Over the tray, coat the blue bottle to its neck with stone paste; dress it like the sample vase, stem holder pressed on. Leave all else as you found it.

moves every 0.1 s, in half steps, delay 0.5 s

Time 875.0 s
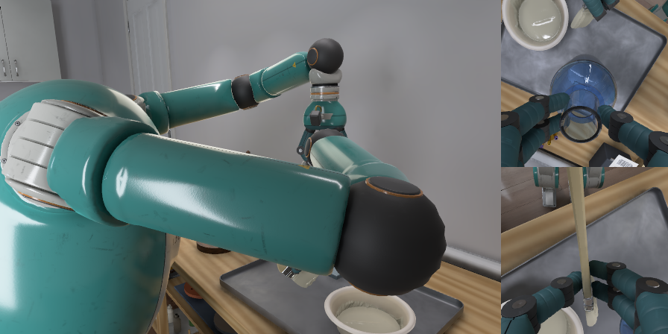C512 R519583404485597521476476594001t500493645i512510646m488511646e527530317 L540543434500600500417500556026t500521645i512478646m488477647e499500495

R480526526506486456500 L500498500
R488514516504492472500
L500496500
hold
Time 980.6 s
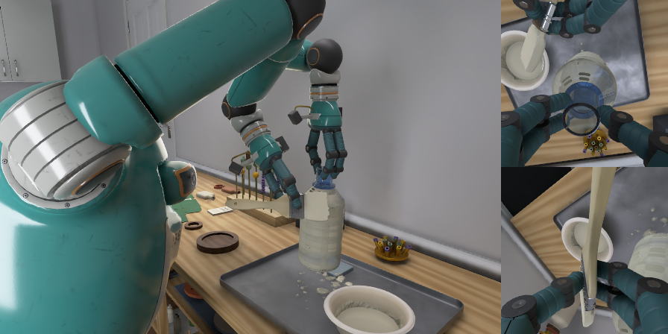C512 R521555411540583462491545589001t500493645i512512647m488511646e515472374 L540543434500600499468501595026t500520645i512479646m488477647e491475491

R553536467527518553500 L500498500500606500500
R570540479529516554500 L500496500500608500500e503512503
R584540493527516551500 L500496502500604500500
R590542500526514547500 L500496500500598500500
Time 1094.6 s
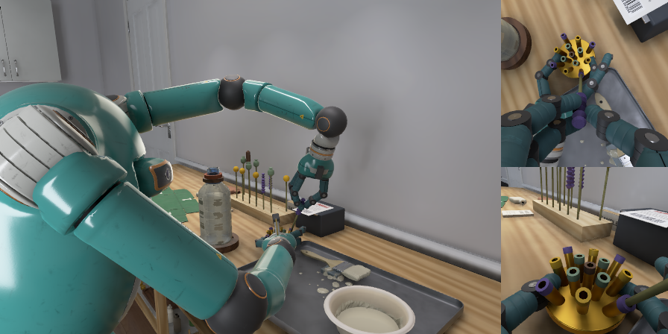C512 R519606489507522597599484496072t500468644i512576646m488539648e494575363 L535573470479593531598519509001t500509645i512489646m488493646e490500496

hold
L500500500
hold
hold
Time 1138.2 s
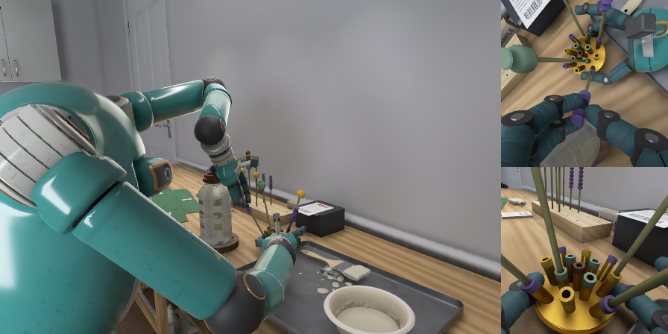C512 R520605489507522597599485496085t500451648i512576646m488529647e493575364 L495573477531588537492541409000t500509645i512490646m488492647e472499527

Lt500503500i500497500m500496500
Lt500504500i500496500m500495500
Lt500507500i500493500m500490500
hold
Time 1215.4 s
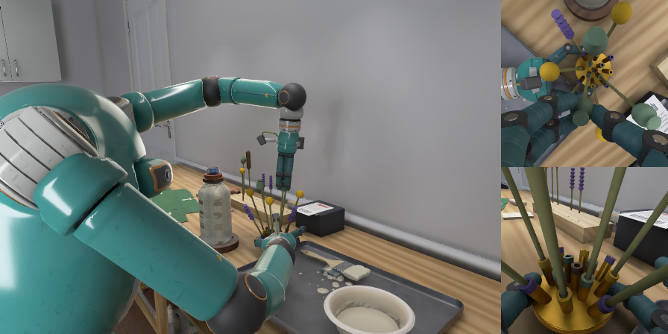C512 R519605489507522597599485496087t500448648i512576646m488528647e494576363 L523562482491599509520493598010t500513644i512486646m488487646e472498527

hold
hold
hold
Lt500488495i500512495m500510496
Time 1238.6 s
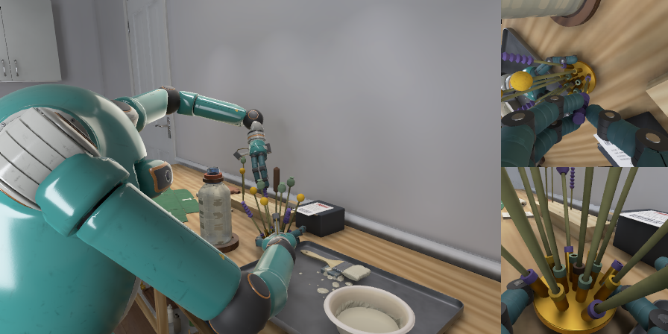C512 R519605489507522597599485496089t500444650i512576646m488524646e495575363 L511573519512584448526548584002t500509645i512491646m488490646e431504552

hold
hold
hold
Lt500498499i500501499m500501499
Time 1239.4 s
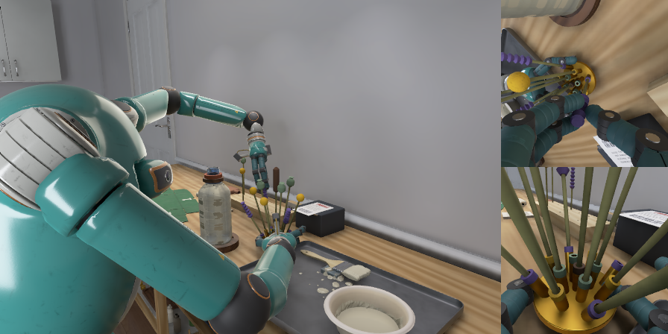C512 R519605489507522597599485496089t500444650i512576646m488524646e495575363 L511574518512584447526549584001t500509645i512492646m488490646e431505552

Li500497500
Lm500499500
hold
hold
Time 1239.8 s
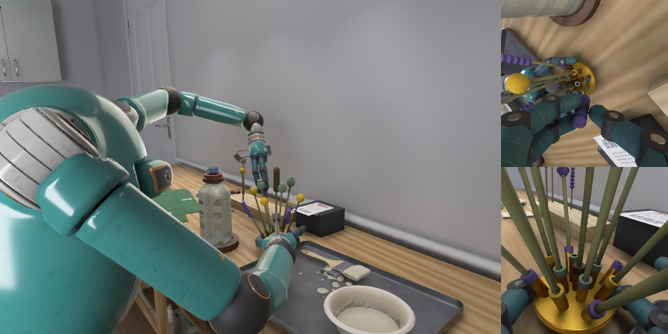C512 R519605489507522597599485496089t500444650i512576646m488524646e495575363 L511574518511584447526549584012t500515645i512487646m488486646e431505552

L500496502
L497472514
L493450521
L489452502
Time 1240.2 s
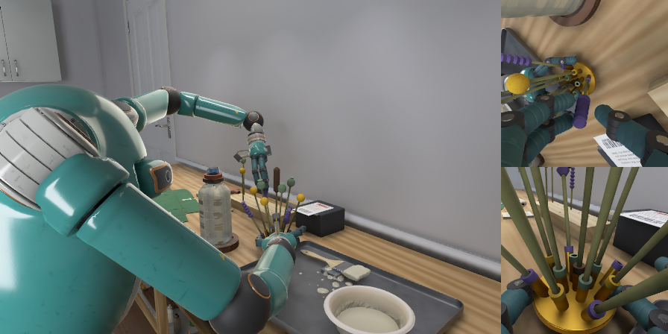C512 R519605489507522597599485496089t500444650i512576646m488524646e495575363 L511574518512584447526549584020t500519646i512482647m488482647e431505552

L489472477
L496492474
L499508485
L503522486
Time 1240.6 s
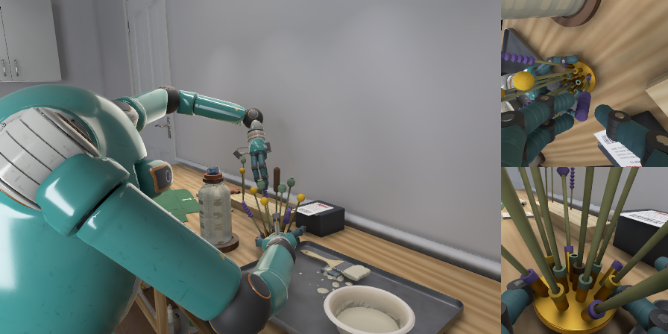C512 R519605489507522597599485496089t500444650i512576646m488524646e495575363 L510570520512584447526548584020t500519646i512482647m488482647e431504552

L502530482
L503532480
L502530482
L503524486t500506503
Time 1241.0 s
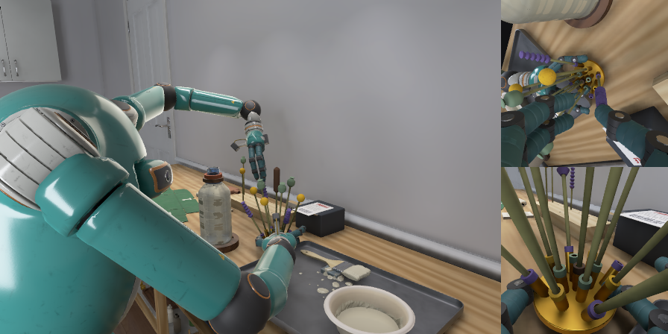C512 R519605489507522597599485496089t500444650i512576646m488524646e495575363 L509565517512584448526548584020t500519646i512482647m488482647e428502552

Rt500503501 Lt500507503
L499512494t500508503
Lt500509503
Lt500509503
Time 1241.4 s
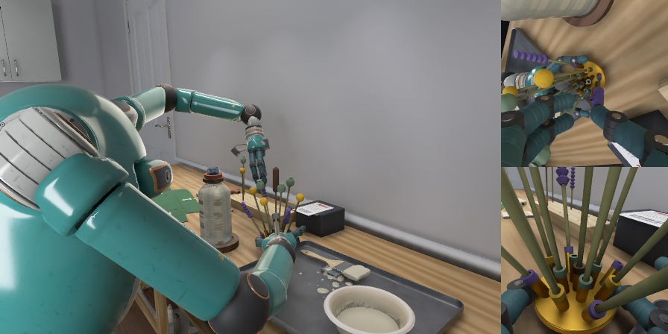C512 R519605489507522597599485496089t500445650i512576646m488524646e495575363 L509569514512585448526548584015t500514643i512482647m488482647e429503552

Lt500509503
Lt500509504
hold
L501512494
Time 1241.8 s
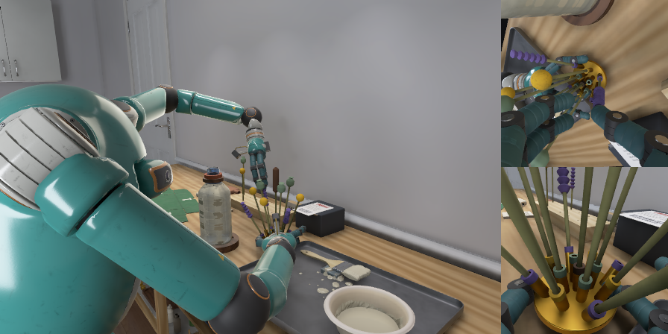C512 R519605489507522597599485496089t500444650i512576646m488524646e495576363 L510570513512585448526548584016t500515644i512482647m488482647e430503552

hold
L499512494t500509502i500498500m500498500
L497496503t500510502
L495478519
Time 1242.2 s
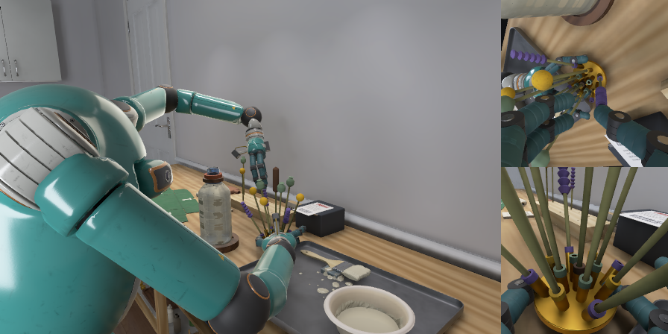C512 R519605489507522597599485496089t500444650i512576646m488524646e495575363 L510570513512585448526548584019t500518645i512482647m488482647e430503552

L499470549504496499500t500504501
L499478576515490499500t500496499
L501492593518486500500t500493498
L504502595520484501500
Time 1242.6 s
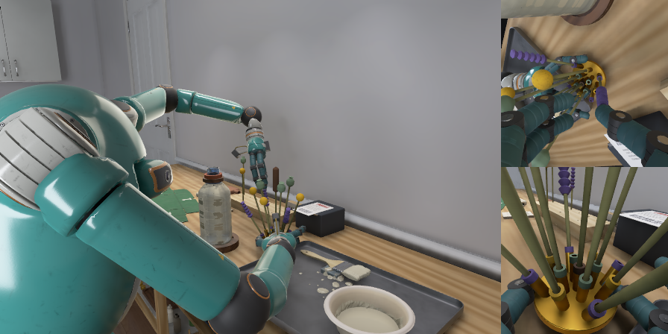C512 R519605489507522597599485496089t500445650i512576646m488524646e495575363 L509570514512585448526548584022t500521646i512481647m488481647e430503552

L506506598522482501500
L506506598522482501500
L504506597522482501500
L504506597522482501500e506496499
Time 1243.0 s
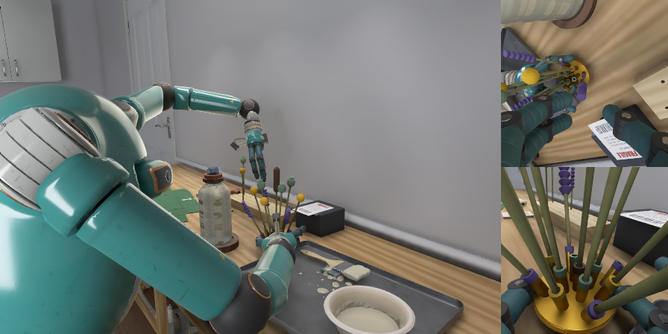C512 R519605489507522597599485496089t500444650i512576646m488524646e495575363 L509565526514588454522542588028t500525647i512480647m488480647e427501552

L505504594522482501500e511496498
L506504588522484501500
L505510569518488500500
L504514546513492499500
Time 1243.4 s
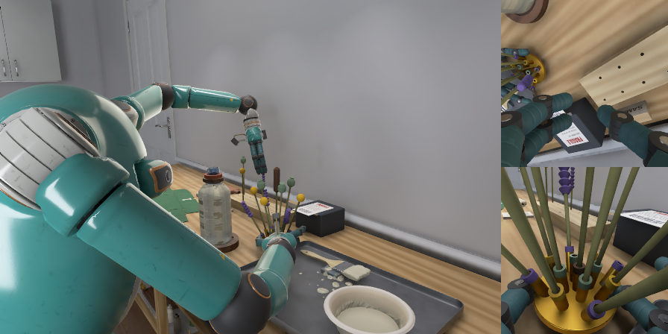C512 R519605489507522597599485496089t500444650i512576646m488524646e495575363 L510566547519594471510528596024t500521646i512480647m488480647e426501552

L502512525506496499500
hold
hold
hold
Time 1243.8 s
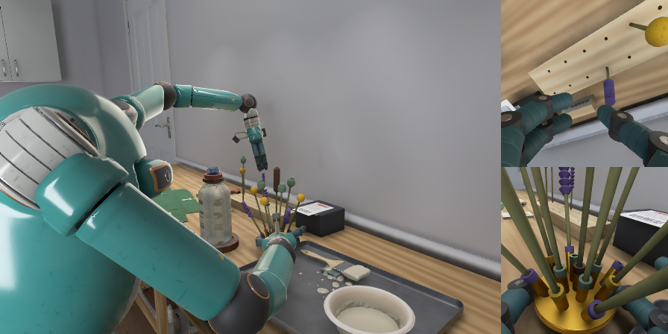C512 R519605489507522597599485496089t500444650i512576646m488524646e495575363 L511567567520597488497512599024t500521646i512480647m488480647e428501552

L504516501498500501500
L505534503497500503500
L506540501497500503500
L501534502
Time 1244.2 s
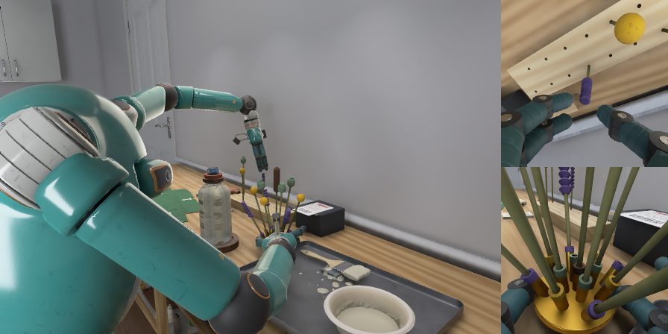C512 R519605489507522597599485496089t500444650i512576646m488524646e495575363 L512569572521598493495509600024t500521646i512480647m488480647e429502552

L500520500
hold
hold
hold
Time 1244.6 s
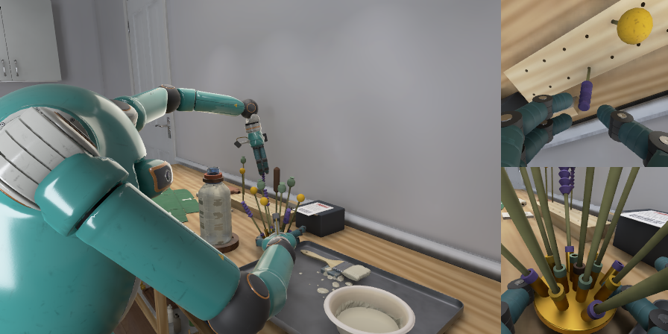C512 R519605489507522597599485496089t500444650i512576646m488524646e495575363 L512574572519598491495510599024t500521646i512480647m488480647e431503552

hold
L501500502t500495500i500505500m500505500
L501500504
L500500502t500495500i500505500m500505500
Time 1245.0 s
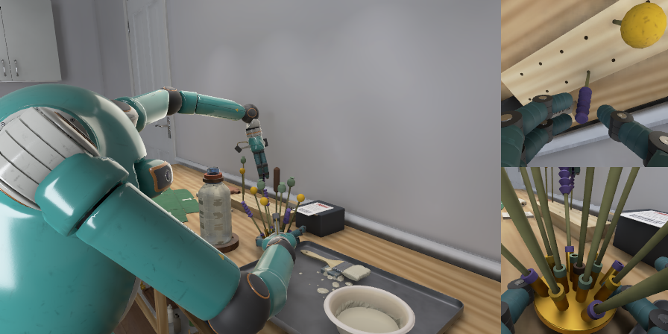C512 R519605489507522597599485496089t500444650i512576646m488524646e495575363 L512577572519598491495510599024t500521646i512480647m488480647e432505552

Lt500495500i500506500m500505500
Lt500495500i500505500m500505500
Lt500495500i500506500m500505500
Lt500495500i500506500m500505500
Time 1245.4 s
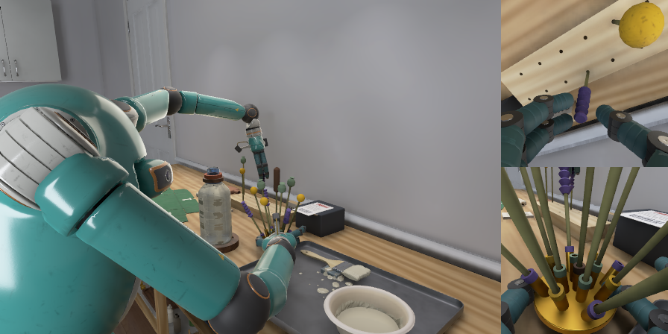C512 R519605489507522597599485496089t500444650i512576646m488524646e495575363 L512577572519598491495510599019t500519646i512482647m488482647e432505552

Lt500499500i500506500m500505500
Lt500498499i500502499m500502499
Lt500494497i500504497m500503498
Lt500493497m500503498
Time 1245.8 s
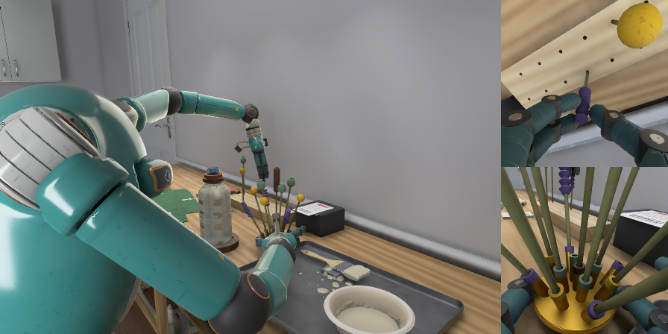C512 R519605489507522597599485496089t500444650i512576646m488524646e495575363 L512577573519598491495510599007t500513646i512489647m488488647e432505552

Lt500493497i500505498m500504498
Li500504499
L500496500
L500474500
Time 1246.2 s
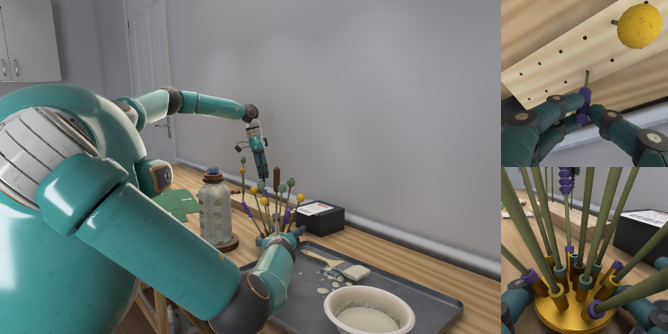C512 R519605489507522597599485496089t500444650i512576646m488524646e495575363 L512577573519598491495510599004t500512646i512491647m488491647e432505552

L502448499500498500500
L510432482499496504500
L520432459500492510500
L532458432498486516500
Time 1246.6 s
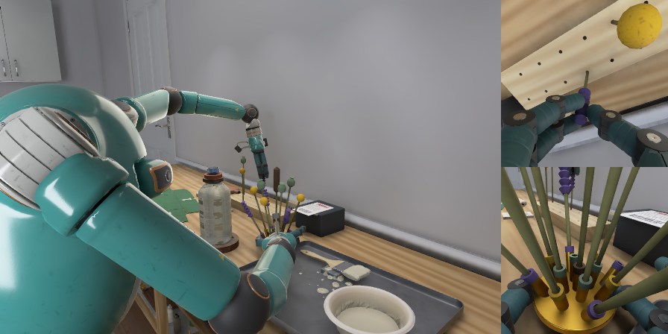C512 R519605489507522597599485496089t500444650i512576646m488524646e495575363 L512577573519598491495510599002t500510645i512492647m488491647e432505552

L541488411499482520500
L547506402499480522500e568498475
L547506402499480522500e577498469
L547506402499480522500e581502461
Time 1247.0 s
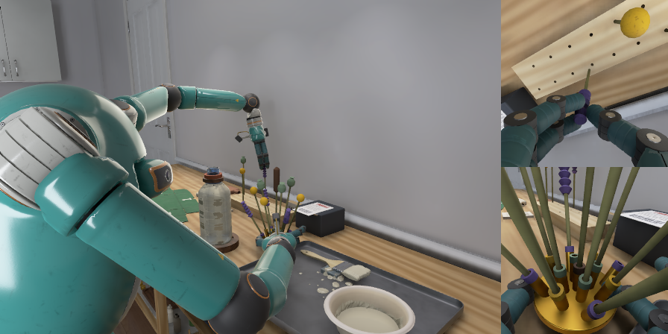C512 R519605489507522597599485496089t500444650i512576646m488524646e495575363 L513566570518598491492511599002t500510645i512492646m488491646e432502551

L548508400499480522500
L548504400499480522500
L548508400499480522500
L547506402499480520500
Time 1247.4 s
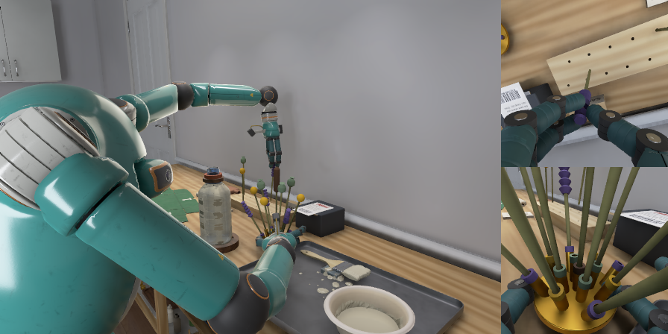C512 R519605489507522597599485496089t500444650i512576646m488524646e494575363 L522563551504600492478509597002t500510645i512492647m488491646e443501547

L547506402499480520500
L547506404499480522500
L544508410499482520500
L527516430499486514500
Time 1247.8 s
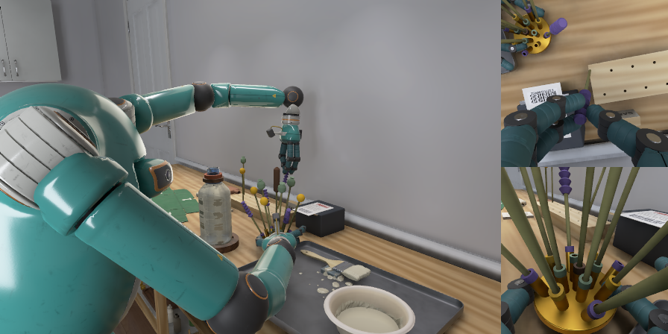C512 R519605489507522597599485496089t500444650i512576646m488524646e494576363 L532564530489599491462504592002t500510645i512492647m488491646e461502538

L508526459500492508500
L497522485
hold
hold
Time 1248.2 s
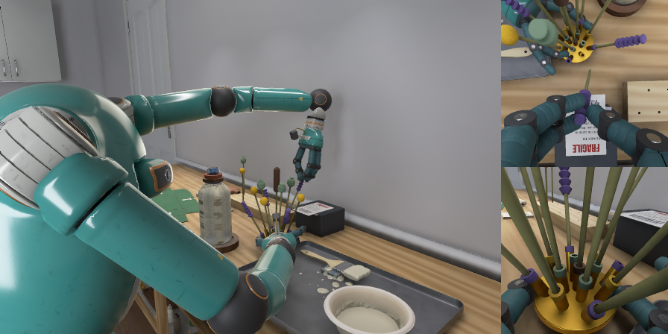C512 R519605489507522597599485496089t500444650i512576646m488524646e494575363 L542565509475596488449497586002t500510645i512492647m488491646e479506520

hold
hold
hold
hold
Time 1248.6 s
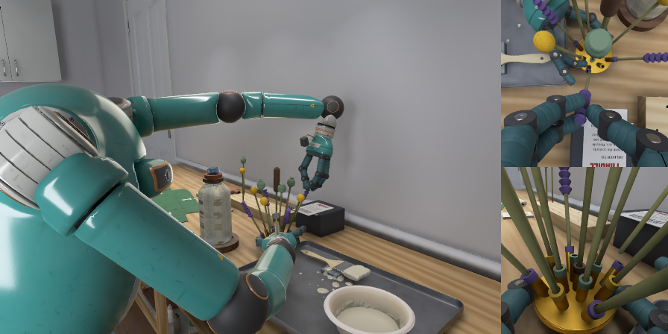C512 R519605489507522597599485496089t500444650i512576646m488524646e494575363 L543569501470594487445494583002t500510645i512492647m488491646e486510510

hold
hold
L501504496501500496500
L502508492503500495500
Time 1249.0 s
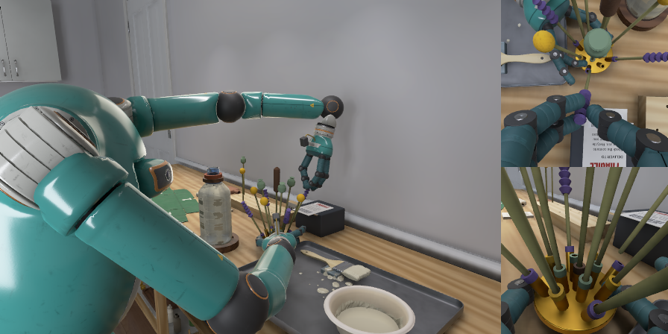C512 R519605489507522597599485496089t500444650i512576646m488524646e494575363 L543569501470594486445494583002t500510645i512492647m488491646e486510510

L502508492
hold
hold
hold
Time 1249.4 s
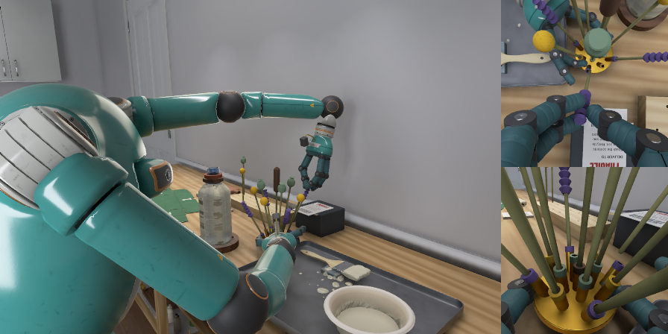C512 R519605489507522597599485496089t500444650i512576646m488524646e494575363 L543569501470595487444494583002t500510645i512492647m488491646e486510510

Lt500495498m500505498
L500502502
L498504501
L496508501
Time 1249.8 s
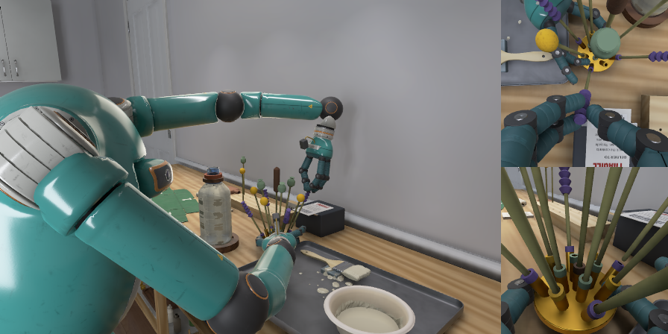C512 R519605489507522597599485496089t500444650i512576646m488524646e494575363 L544570499472595488444494583002t500510645i512492647m488491646e485509512

L494510499
L494512499
L494512499
hold
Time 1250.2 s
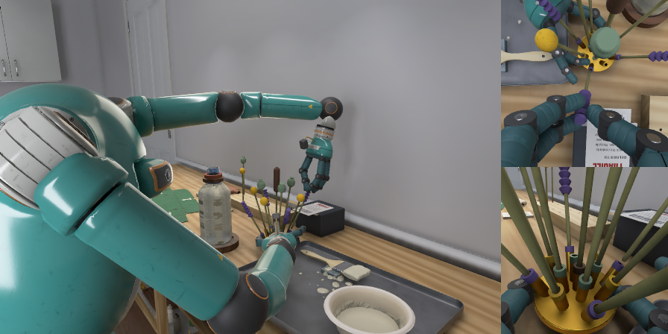C512 R519605489507522597599485496089t500444650i512576646m488524646e494575363 L544570500472595488444495583002t500510645i512492647m488491646e485509512

hold
hold
hold
hold
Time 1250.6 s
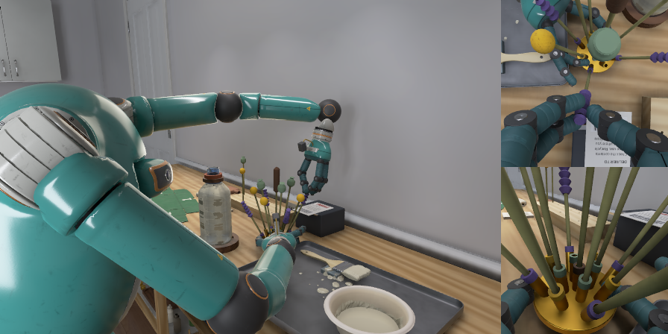C512 R519605489507522597599485496089t500444650i512576646m488524646e494575363 L542572499473595488444495583001t500510645i512493646m488491646e484510514

L500500500
hold
hold
hold
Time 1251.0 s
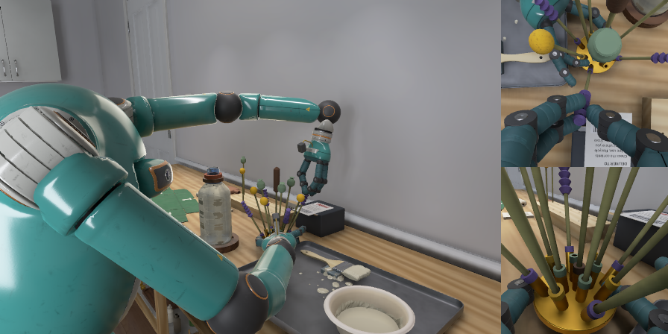C512 R519605489507522597599485496089t500444650i512576646m488524646e494576363 L542573499473595488444495583001t500510645i512493646m488491646e484510514

Lt500497499i500501500m500504499
Lt500499500m500501500
Lt500501500i500499500m500499500
Lt500502500i500498500m500498500
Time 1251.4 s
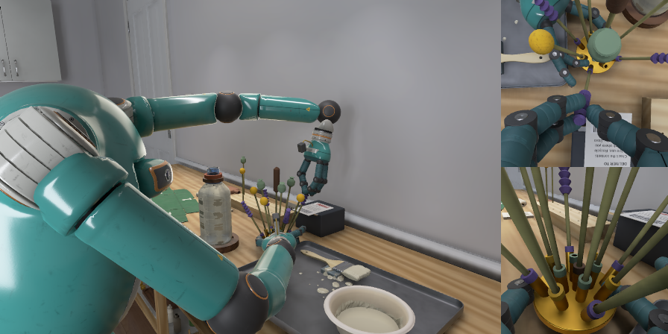C512 R519605489507522597599485496089t500444650i512576646m488524646e494576363 L542573499472595488444495583001t500510645i512493646m488491646e484510514

Lt500504500i500496500m500497500
Lt500505500i500494500m500496500
Lt500506500i500490500m500493499
Li500493500m500495500
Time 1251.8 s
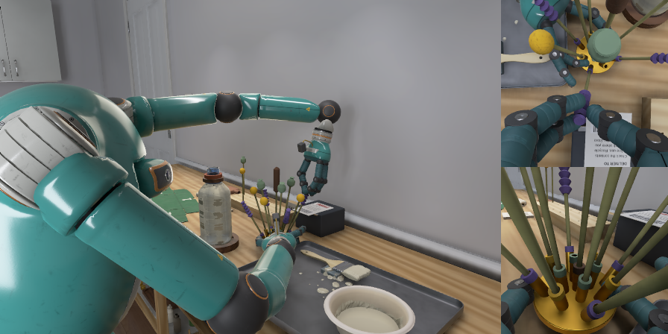C512 R519605489507522597599485496089t500444650i512576646m488524646e494575363 L542573499472595488444495583002t500510645i512493647m488490647e484510514

Lm500497500
hold
hold
hold
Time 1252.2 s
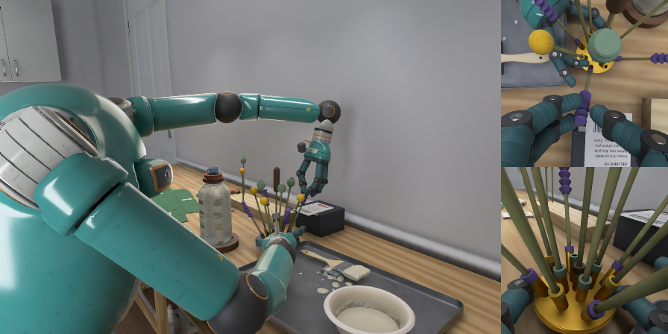C512 R519605489507522597599485496089t500444650i512576646m488524646e494575363 L542573499472595488444495583011t500515645i512488646m488486647e484510514

L512480503
L524462503
L528472486
L525496471
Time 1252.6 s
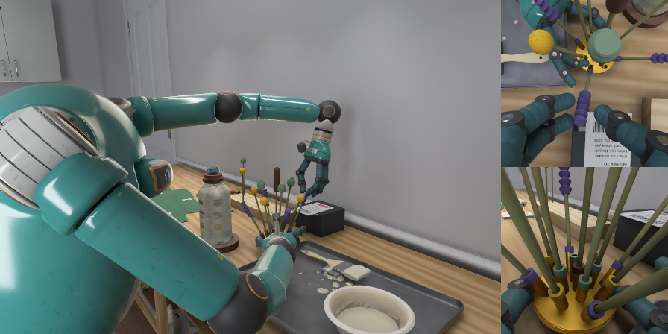C512 R519605489507522597599485496089t500444650i512576646m488524646e494575363 L542573499472595488444495583019t500518645i512483646m488482647e484510514

L514508476
L502514492
L490524498
L486534497t500502501
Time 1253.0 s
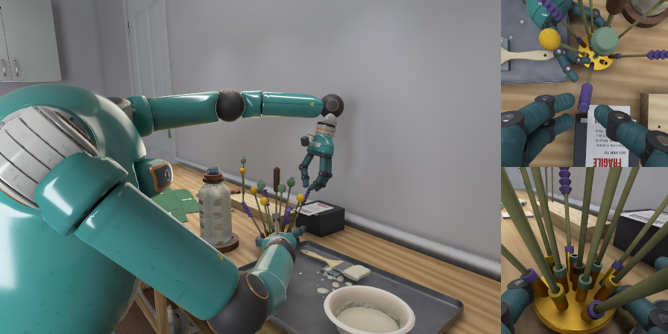C512 R519605489507522597599485496089t500444650i512576646m488524646e494575363 L545568500473595488444495583019t500518645i512483646m488482647e486509510

L487534495t500504502
L489530495t500505502
L490522498t500506503
L494516501t500507503
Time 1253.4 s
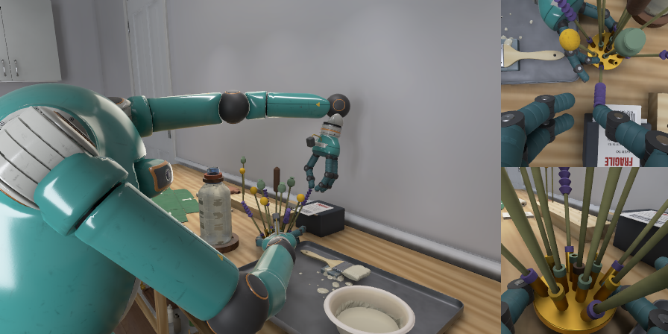C512 R519605489507522597599485496089t500444650i512576646m488524646e494575363 L548569496473595488444494583017t500516644i512483646m488482647e489510504

L494516501t500509504
Lt500510504
Lt500511504
Lt500512505
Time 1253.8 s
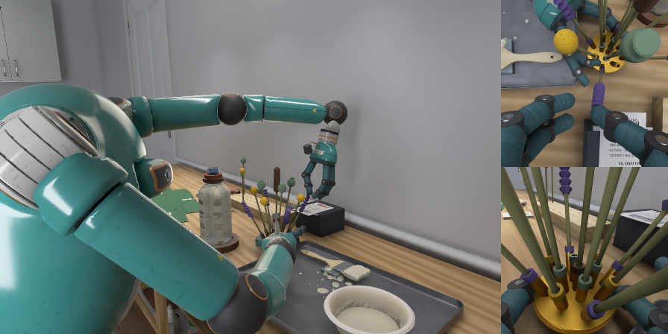C512 R519605489507522597599485496089t500444650i512576646m488524646e494576363 L546573495473596488445494583015t500514643i512483646m488482647e487511508

Lt500513505
Lt500513505
L492520500t500514505
L490524500
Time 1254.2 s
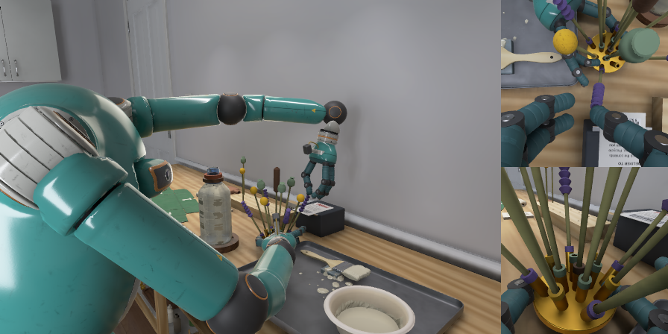C512 R519605489507522597599485496089t500444650i512576646m488524646e494576363 L545573495473596488445494583014t500514643i512483646m488482647e487511508

L490526500t500515505
hold
Lt500516505
Lt500517505
